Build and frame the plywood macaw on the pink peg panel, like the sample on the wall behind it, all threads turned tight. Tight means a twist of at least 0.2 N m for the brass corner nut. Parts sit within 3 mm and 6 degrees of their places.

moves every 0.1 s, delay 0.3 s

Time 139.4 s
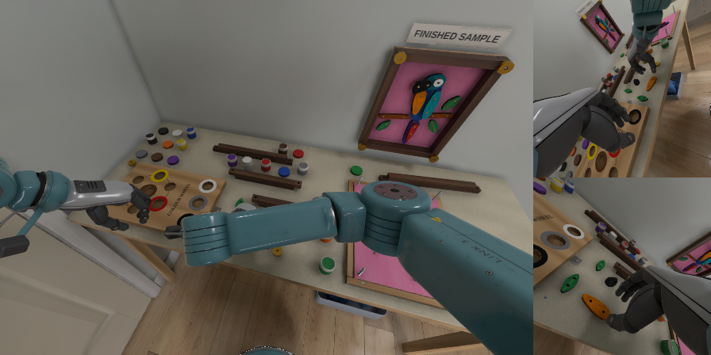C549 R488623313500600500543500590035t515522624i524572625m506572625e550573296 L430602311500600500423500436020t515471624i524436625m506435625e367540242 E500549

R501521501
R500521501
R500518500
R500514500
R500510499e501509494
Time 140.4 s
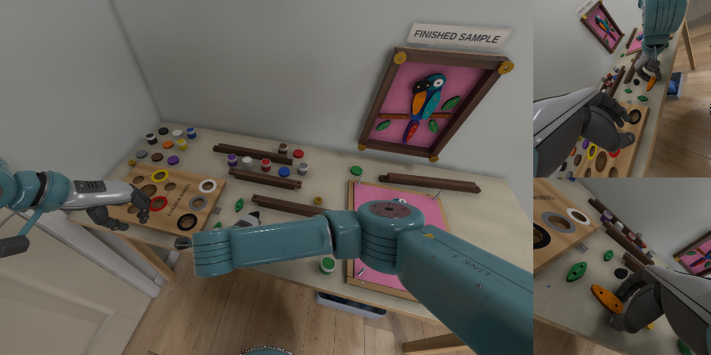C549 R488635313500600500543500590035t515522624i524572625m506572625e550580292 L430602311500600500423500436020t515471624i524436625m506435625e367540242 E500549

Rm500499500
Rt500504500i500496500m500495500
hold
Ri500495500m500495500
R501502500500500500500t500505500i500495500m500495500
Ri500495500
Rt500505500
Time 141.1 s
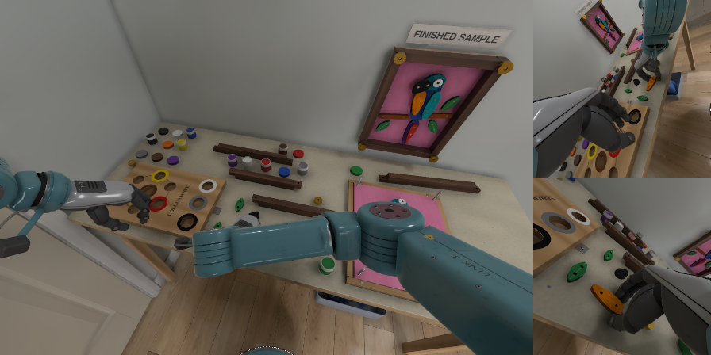C549 R488635313500600500543500590031t515522624i524569625m506568625e550581291 L430602311500600500423500436020t515471624i524436625m506435625e367540242 E500549

Rt500505500
Rt500502500i500499500
Rt501505499i500498500m500499500
hold
R501501501t501506499i500497499m500497499
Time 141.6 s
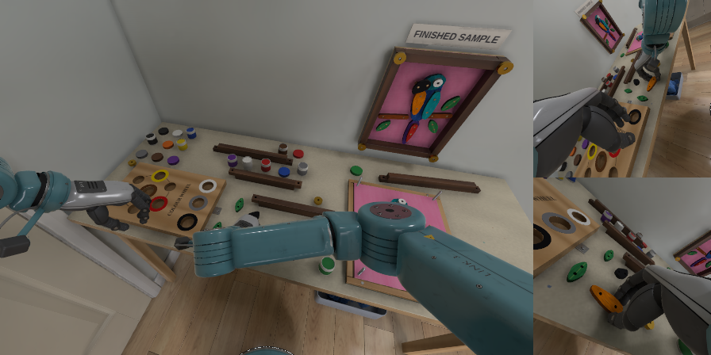C549 R488635313499600500543500590024t515525625i524564626m506563625e550581291 L430602311500600500423500436020t515471624i524436625m506435625e367540242 E500549

R500499500
R500495500
R500490500i499496499m500499500
R500483500
R500477501
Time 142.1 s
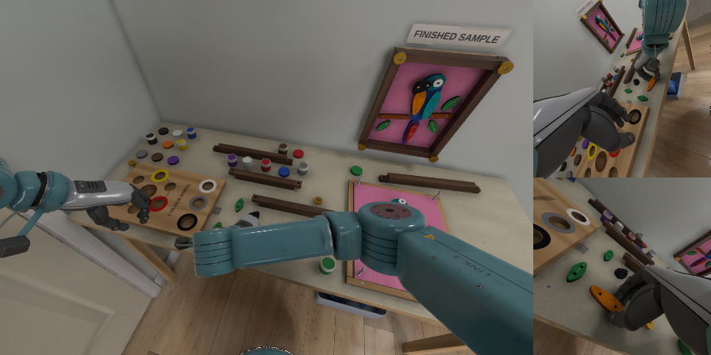C549 R488635313500600500543500590022t515526625i524564625m506562625e550581291 L430602311500600500423500436020t515471624i524436625m506435625e367540242 E500549

R500481500
hold
hold
hold
R503486501499498500500
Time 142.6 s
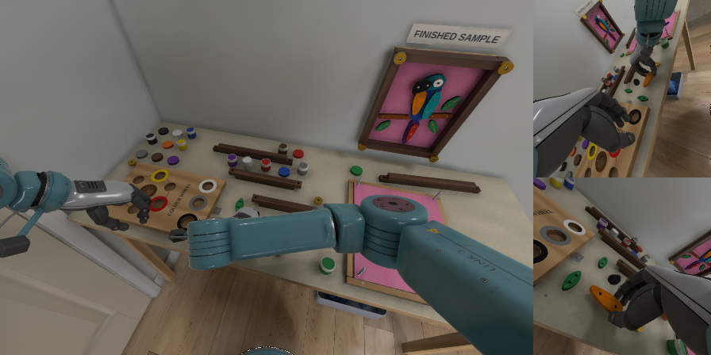C549 R488627313499600500543500590022t515526625i524564625m506562625e550578293 L430602311500600500423500436020t515471624i524436625m506435625e367540242 E500549

R508473502499495500500e511482513
R523470505500488500500e532472519
R539476508500480500500e556472516
R550485510499474500500e573476506
R553494511499471500500e581478495
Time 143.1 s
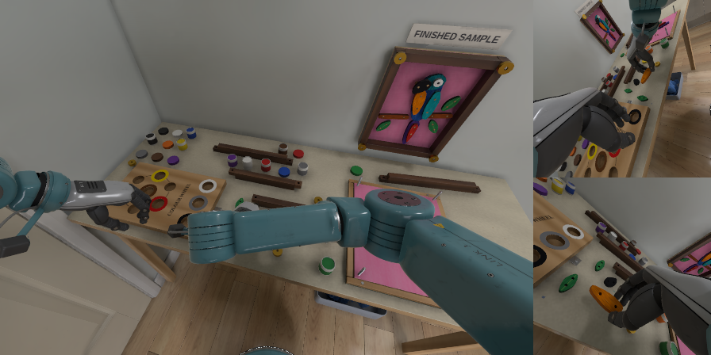C549 R490620313499600499540501592022t515526625i524564625m506562625e552575295 L430602311500600500423500436020t515471624i524436625m506435625e367540242 E500549

R554498511499470500500e582478483
R554499510500471500500e580477473
R555500510500471500500e574475464
R555501510499470500500
R555500511499470500500
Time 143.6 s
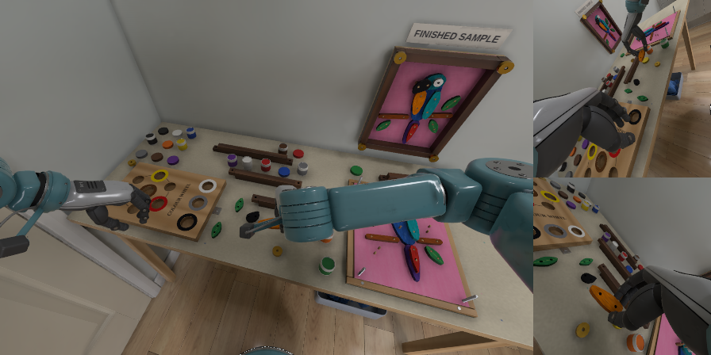C549 R514614318500600499495501600022t515526625i524564625m506562625e589562296 L430602311500600500423500436020t515471624i524436625m506435625e367540242 E500549

R554500511500471500500
R549500510500473500500
R545500509500475500500
R543500509500476500500
R542500509500477500500
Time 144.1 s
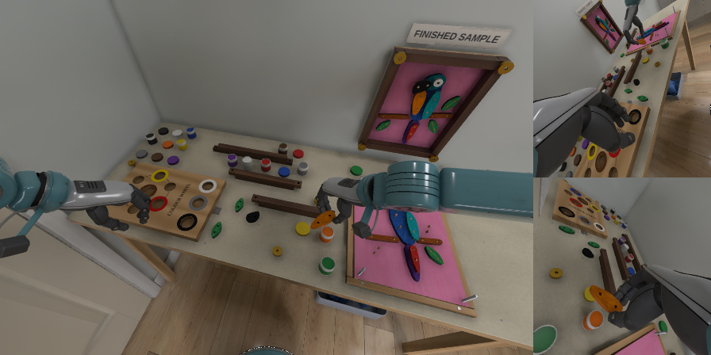C549 R543614323501600498445502583022t515526625i524564625m506562625e621549275 L430602311500600500423500436020t515471624i524436625m506435625e367540242 E500549

R542500509500477500500
R546501509500474500500
R550503509500471500500
R549509509500471500500
R544517508500474500500
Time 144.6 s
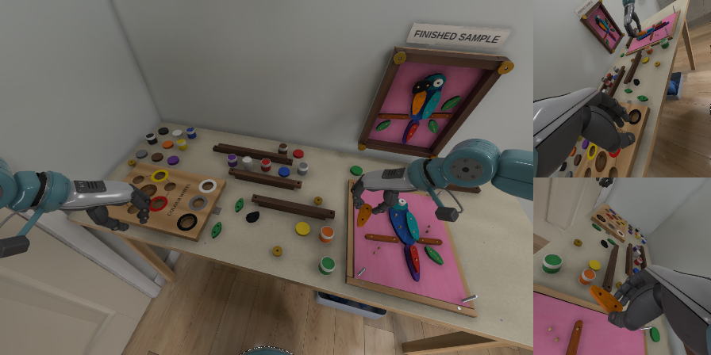C549 R566614328501600499415502553022t515526625i524564625m506562625e629544264 L430602311500600500423500436020t515471624i524436625m506435625e367540242 E500549

R529522506500482500500
R514524503500491500500
R505518501
R501509500
R500503500
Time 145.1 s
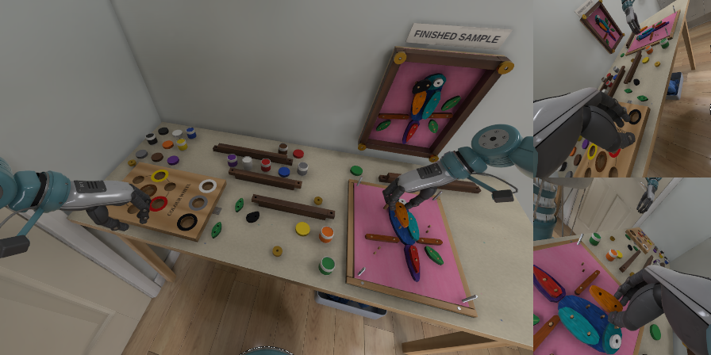C549 R589620332501600499401501511021t515526625i524564625m506562625e626549268 L430602311500600500423500436020t515471624i524436625m506435625e367540242 E500549

hold
hold
hold
R500500500501500500500
R500501499501500501500
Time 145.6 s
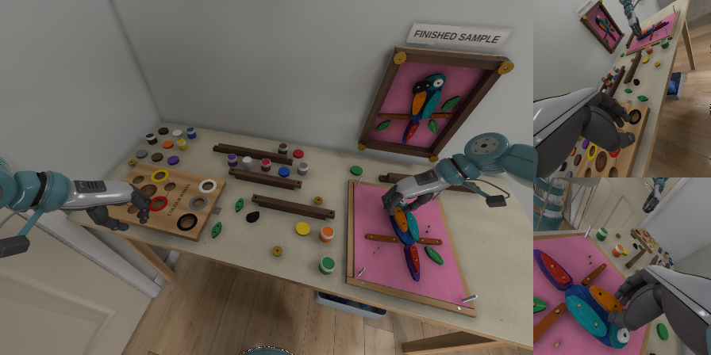C549 R590625333501600500400501509021t515526625i524564625m506562625e625552269 L430602311500600500423500436020t515471624i524436625m506435625e367540242 E500549

R500503499
R500506500500500501500
R500509500
R500510500
hold
R500502500
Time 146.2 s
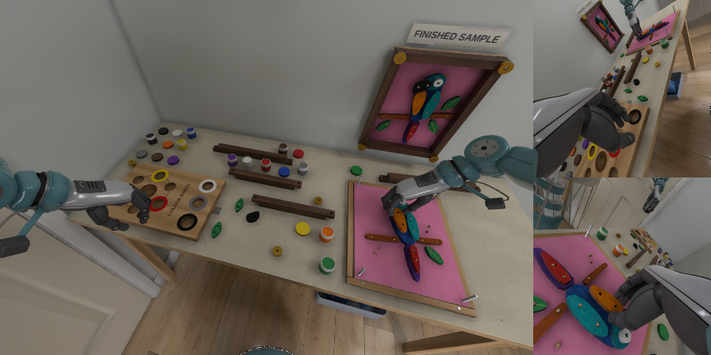C549 R590626333500600501400500509021t515526625i524564625m506562625e625553269 L430602311500600500423500436020t515471624i524436625m506435625e367540242 E500549

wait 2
Rt500502500i500499500
Rt500499500i500499500m500499500
Ri500501500m500501500
Rt500498500i500502500m500502500
Rt500497500i500503500m500503500
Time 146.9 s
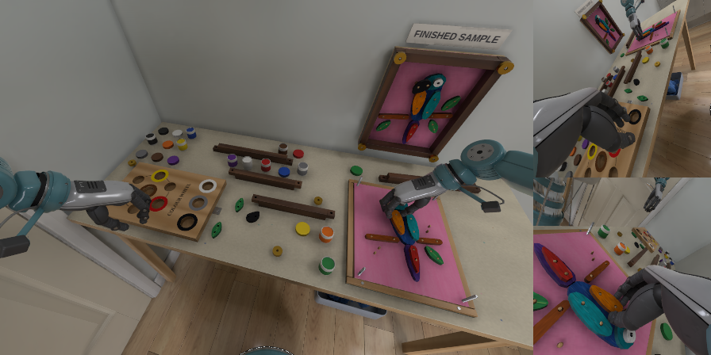C549 R590629333500600500400500509022t515526625i524564626m506562625e624554269 L430602311500600500423500436020t515471624i524436625m506435625e367540242 E500549

Rt500496500i500503500m500503500
Rt500495500m500503500
Rt500495500
Rt500495500
hold
